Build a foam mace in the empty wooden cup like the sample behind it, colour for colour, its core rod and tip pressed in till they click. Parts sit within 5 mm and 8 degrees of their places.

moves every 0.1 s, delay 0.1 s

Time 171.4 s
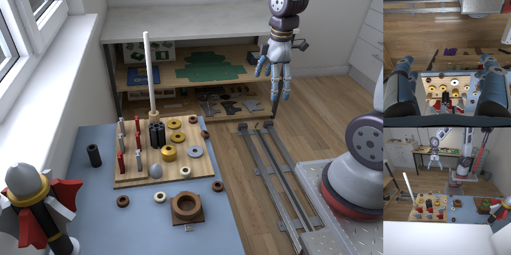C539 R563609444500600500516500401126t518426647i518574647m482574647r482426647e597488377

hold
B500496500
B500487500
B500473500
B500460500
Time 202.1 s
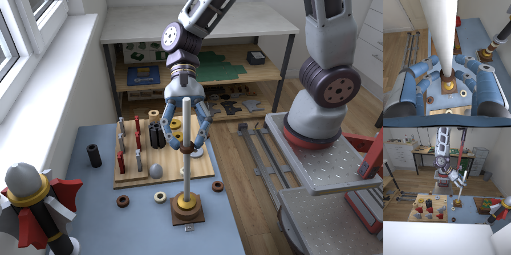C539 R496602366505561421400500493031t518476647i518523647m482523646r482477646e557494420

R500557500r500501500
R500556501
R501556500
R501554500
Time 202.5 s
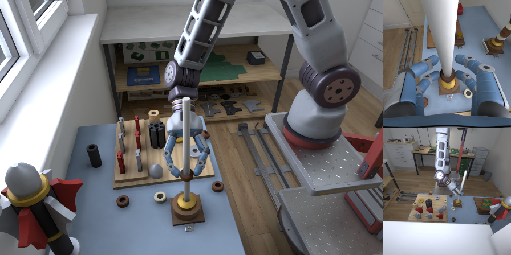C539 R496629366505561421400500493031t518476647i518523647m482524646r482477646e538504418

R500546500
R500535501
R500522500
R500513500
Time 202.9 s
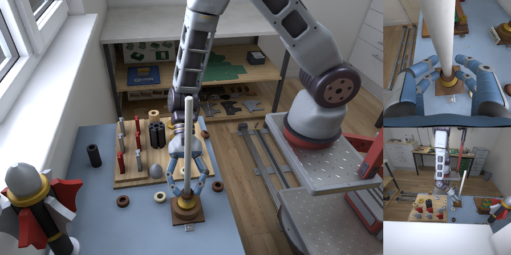C539 R496647366505561421400500493031t518476647i518523647m482524647r482477646e522517417

R500505500
hold
hold
R500500500t500498500i500502500m500499500r500499500
R500500501t500495500i500505500m500504500r500494500
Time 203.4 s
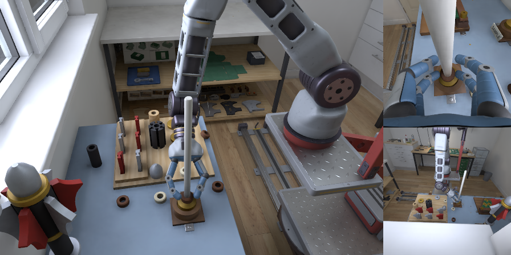C539 R496649366505561421400500493031t518476647i518523647m482524647r482477646e519520417

R500497505t500492500i500508500m500509500r500490500
R499492511t500490500i500511500m500512500r500489500
R499484521t500489500i500512500m500512500r500489500
R498479530t500489500i500512500m500511500r500489500
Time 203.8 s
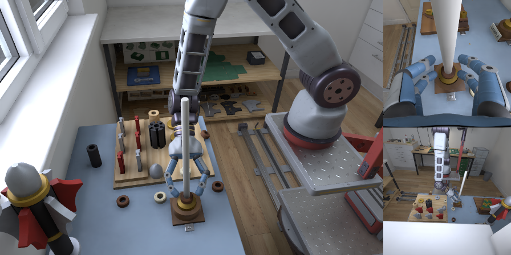C539 R496647369505561421400500493047t518468647i518531647m482531647r482468647e520518419

R498485541500498500500m500508500
R498497547500496500500
R499507547500495500500
R499510542500494500500
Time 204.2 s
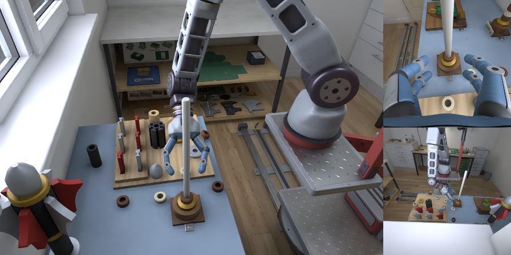C539 R496642382506562421400500492068t518458647i518542647m482541647r482459647e524515430

R500512529
R500511516500498499500
R500507506
hold
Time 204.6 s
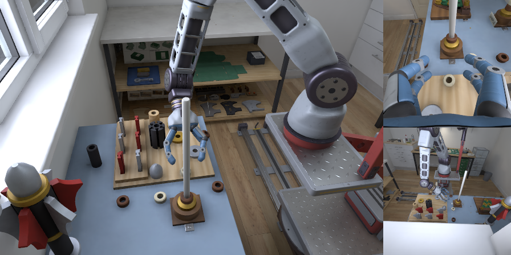C539 R496646398511561422401500486069t518458647i518542647m482543647r482458647e521520439

hold
hold
hold
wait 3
R498508500t500502500i500499500m500498500r500502500
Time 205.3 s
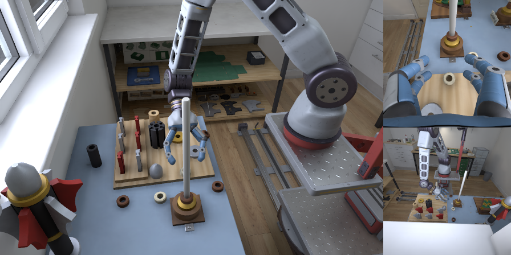C539 R496647398512561422401500485069t518458647i518542647m482543647r482458647e521520440

R497516500t500505500i500495500m500495500r500505500
R497523500t500508500i500492500m500491500r500509500
R499523500t500510500i500489500m500489500r500511500
R500520500t500511500i500488500m500489500r500511500
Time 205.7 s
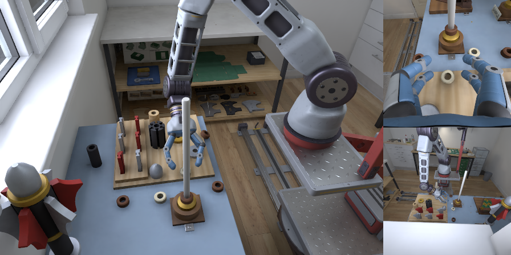C539 R495654398512561422401500485057t518464647i518537647m482537647r482464647e517525440

R500514500t500511500i500488500m500489500r500511500
Rt500504499i500494499m500494499r500506499
R500502500t500501500i500499500m500499500r500501500
Rt500502500i500498500m500498500r500502500
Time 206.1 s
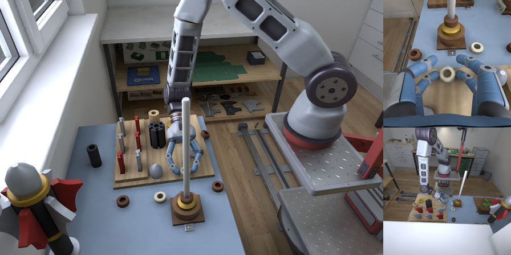C539 R495659398512561422401500485035t518474646i518525647m482526646r482475646e513530441

Rt500503499i500495499m500496499r500504499
Rt500501500i500498500m500499500r500501500
R500498500t500501500i500498500m500498500r500502500
R500495500t500503500i500496499m500495499r500504499
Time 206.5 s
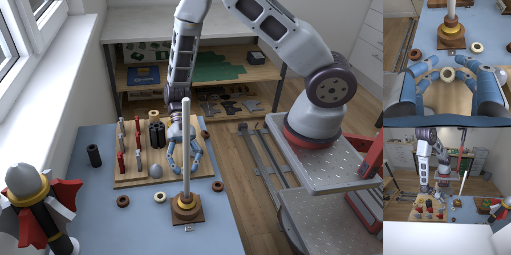C539 R495659398512561422401500485031t518476646i518523646m482525646r482475646e513530441

R500486500i500496499m500495499
R500477500t500499500i500502500m500499500r500501500
R500474500
R500478500
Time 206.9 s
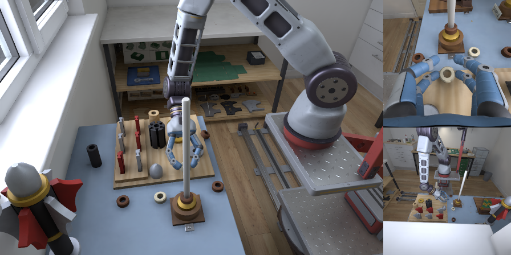C539 R495652398512561422401500485028t518477646i518521646m482524646r482476646e516525440

R500488500
R500496500
Rr500501500
hold
hold
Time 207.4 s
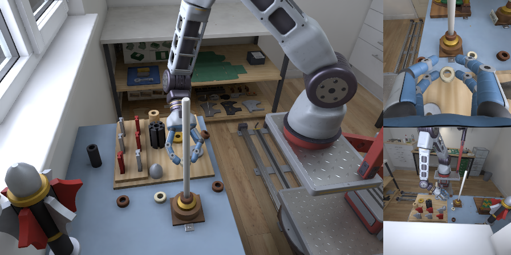C539 R495647398512561422401500485032t518476646i518524646m482524647r482476647e520521439

R500497500
R500491500r500502500
R500481499
R500470498
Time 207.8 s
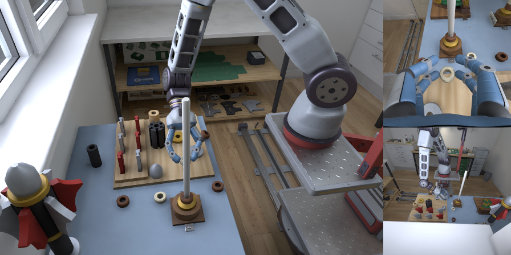C539 R495645398512561422401500485032t518476646i518524646m482524647r482476647e521520439

R500460496m500498500
R500452494501501500500
R501448492
R501447491500501500500
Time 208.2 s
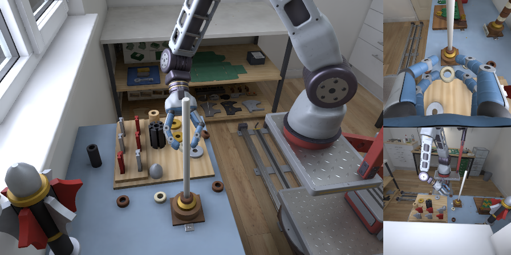C539 R495627396511562423401500486032t518476646i518524646m482524647r482476647e533509436

R500448490500502500500
R500448489
R501448488500502500500
R501448488
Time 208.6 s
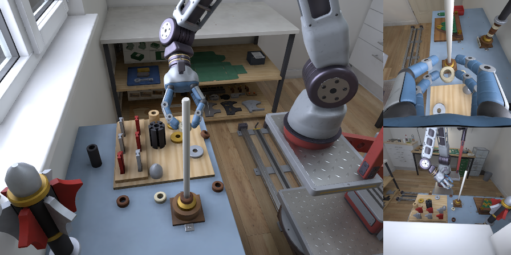C539 R495605392509563423401500488032t518476646i518524646m482524647r482476647e550497430

R501448488500501500500
R500449488500502500500
R501448486500502500500
R500448485500502500500
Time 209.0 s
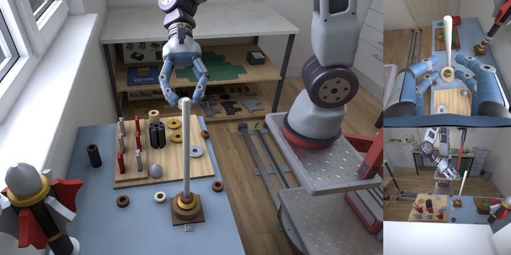C539 R495583387507564423400500491032t518476646i518524646m482524647r482476647e567491426

R501454483
R501462481500501500500
R501475482
R501487485r500502499
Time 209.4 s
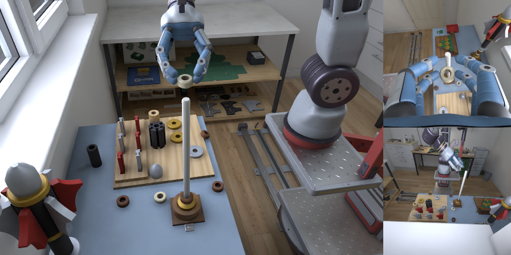C539 R496565379505564424400500493032t518476646i518524646m482524647r482476647e579488423

R501496490
R500499496
Rm500498499
Rr500501500
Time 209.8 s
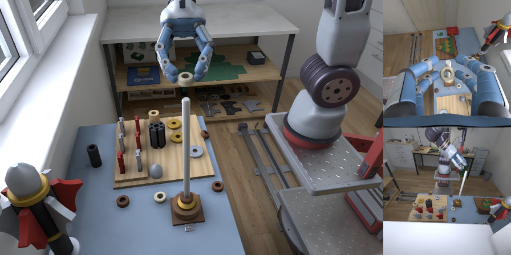C539 R496563376505564423400500493032t518476646i518524646m482524647r482477646e580488422

hold
hold
hold
R500501490m500499500
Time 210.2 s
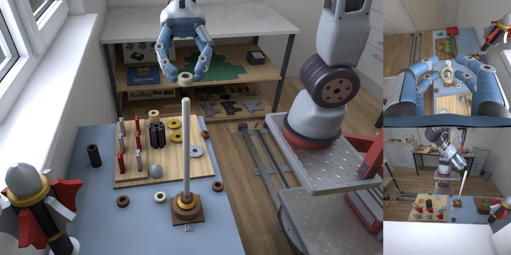C539 R496563376505564423400500493032t518476646i518524646m482523646r482476647e580488422

R501501481
R501502477499500500500
R501504481m500499500
R501506486
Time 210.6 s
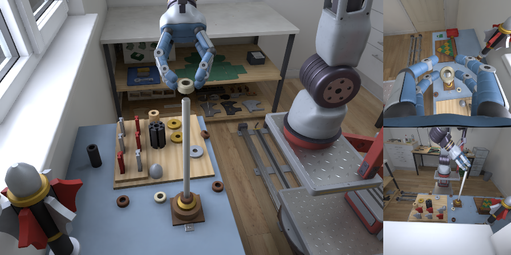C539 R496564369505563423400500493032t518476646i518524646m482523646r482476647e580488421

R501507492
R500508497
R500509500
R500511500
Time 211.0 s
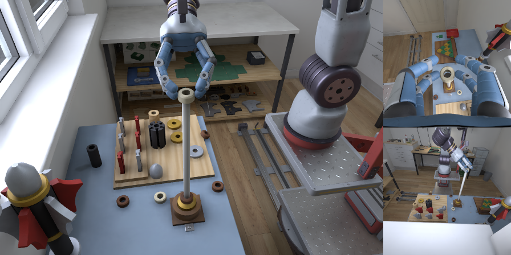C539 R496567365505563423400500493032t518476646i518524646m482524647r482476647e579488421

R500515500
R500526500499500500500
R500537501
R500547501499500500500
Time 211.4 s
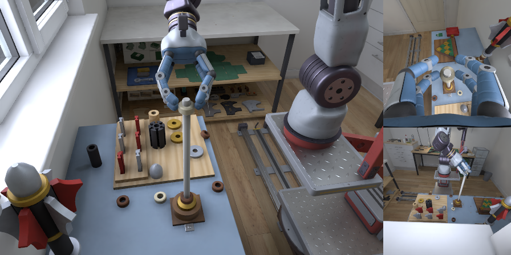C539 R496575366505562422400500493032t518476646i518524646m482524647r482476647e576489421

R500552500
R500555500
R500554500
R500554501500501500500r500501500
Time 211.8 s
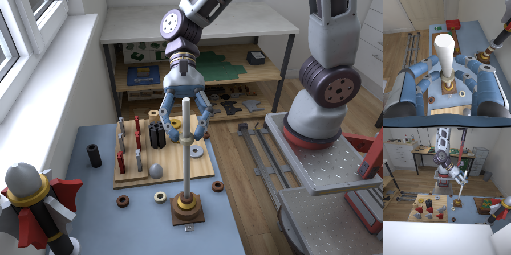C539 R496597366505562421400500493032t518476646i518524646m482524647r482476647e562492420

R501555501
R501555500
R500554500
R500553500
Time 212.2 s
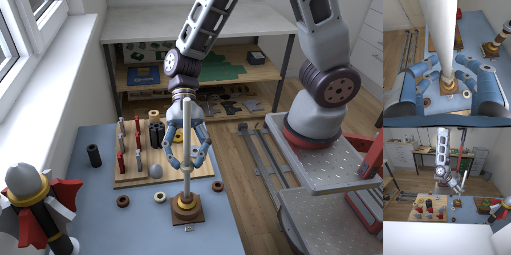C539 R496620366505561421400500494032t518476646i518524646m482524647r482476647e545500419

R500551500
R500543500
R500532500
R500520500
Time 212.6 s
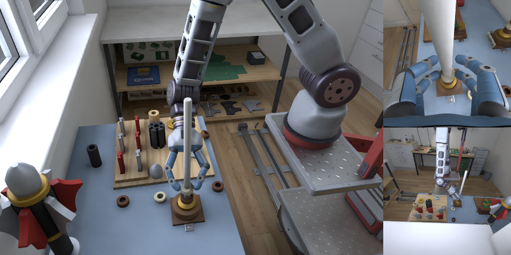C539 R496640366505561421400500494032t518476646i518524646m482524647r482476647e527512417

R500512500
hold
hold
R501500500m500499499
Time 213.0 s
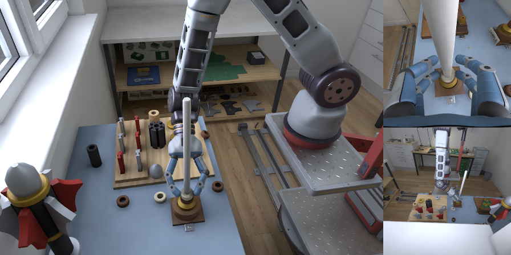C539 R496645366505561421400500494032t518476646i518524646m482524647r482477647e522516417

hold
hold
Rm500499500r500500499
Rt500497500i500503500m500502500r500496500
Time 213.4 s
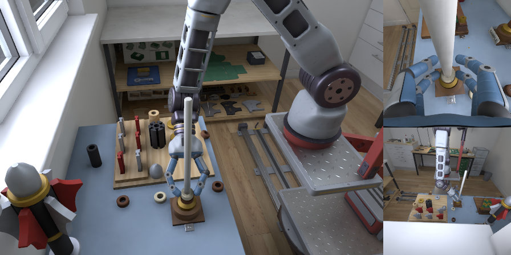C539 R496645366505561421400500494032t518476646i518524646m482524646r482477647e523516417

R500501500t500494500i500507500m500507500r500493500
Rt500491500i500510500m500511500r500490500
Rt500490500i500511500m500512500r500489500
Rt500489500i500511500m500511500r500488500
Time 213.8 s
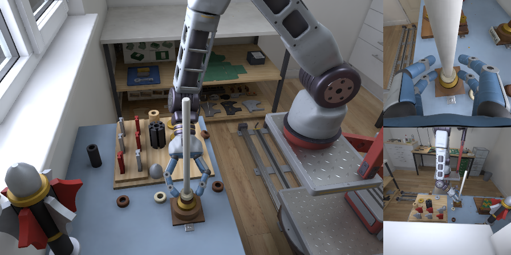C539 R496645365505561421400500494047t518469646i518531646m482532646r482469646e522517417

Rt500490500i500510500m500509500r500490500
R500499501
R500498502
R499497503
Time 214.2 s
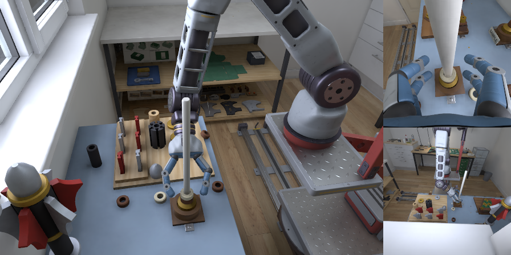C539 R496645366505561421400500494068t518458646i518542646m482542646r482458646e522516417

R499495506
R499491511
R499485520
R501482527500498500500
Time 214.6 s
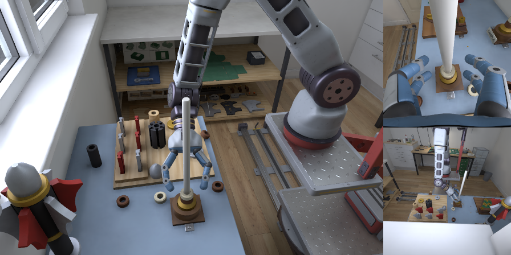C539 R496642369505562421400500494069t518457646i518543646m482542646r482458646e524515419

R507487531499494500500
R514497530498490499500
R520505524498486499500
R524509516498483500500
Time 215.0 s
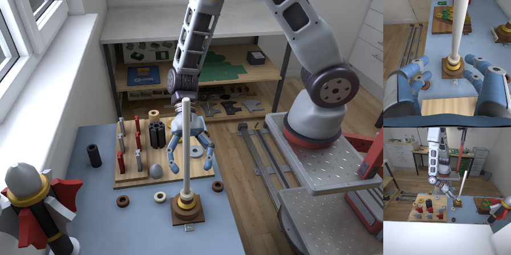C539 R500638382513560421401500484070t518457646i518543646m482542646r482458646e527512427

R524511509500481500500
R523511504501481500500
R524511501502481500500
R525511501501481500500
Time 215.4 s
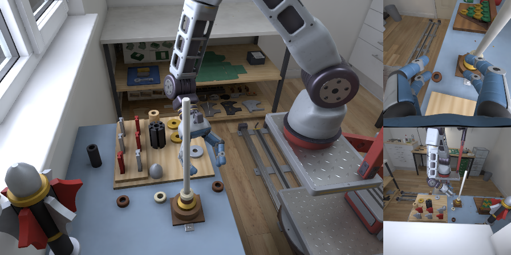C539 R511642386533560427409500459070t518457646i518543646m482542646r482458646e523516429

R523512500501483501500
R520514501501487501500
R513513501501492500500
R507511501501495500500
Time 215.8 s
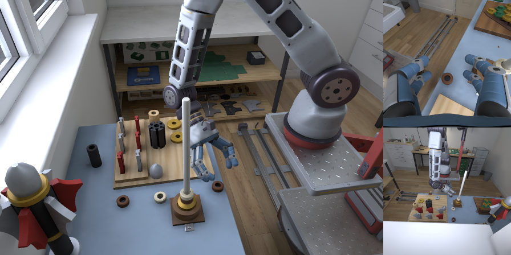C539 R521648386547561437420500440070t518457646i518543646m482542646r482458646e520519425

R503506500
hold
hold
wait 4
R498508499t500503500i500497500m500497500r500503500
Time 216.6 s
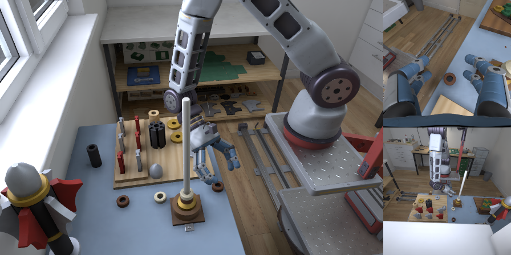C539 R522650386549562439422500437070t518457646i518543646m482542646r482458646e518521424

R496517498t500506500i500494500m500494500r500506500
R496523498t500509500i500491500m500491500r500509500
R497523499t500510500i500489500m500489500r500511500
R499520500t500511500i500488500m500488500r500512500
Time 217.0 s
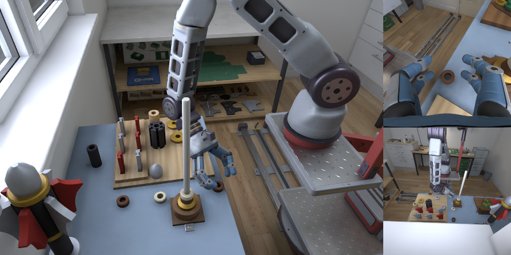C539 R520657386549562439422500437056t518464646i518536646m482536646r482464646e514526424

R500514500t500505500i500496500m500496500r500504500
R500508500t500504499i500495499m500495499r500505499
Rt500501500i500499500m500499500r500501500
Rt500504500i500496500m500496500r500504500
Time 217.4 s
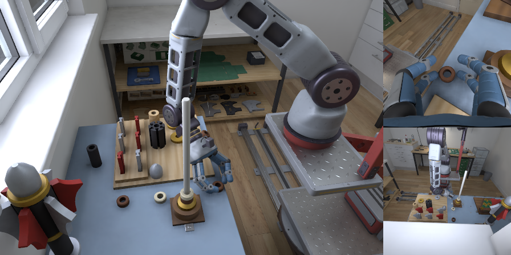C539 R520662386549562439422500437039t518473646i518528646m482528646r482473646e509531424

Rt500500501i500499500m500500501r500501500
Rt500503499i500495499m500495499r500505499
Rt500501500i500499500m500499500r500501500
Rm500499500r500501500
R500498500t500502500i500497500m500496500r500504500
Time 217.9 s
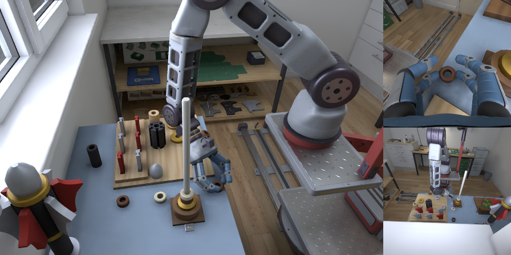C539 R520662386549562439422500437033t518475646i518524646m482525646r482475646e510531424

R500496500m500496499r500504499
R500487500t500503499i500496499m500495499r500505499
R499478500t500499500i500501500m500499500r500500501
R500475500t500499501i500502501r500500501
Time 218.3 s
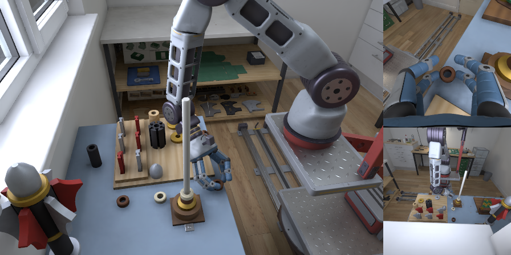C539 R520658386549562439422500438028t518478646i518521645m482524646r482476646e511529424

R500478500
R500485500
hold
Rr500501499
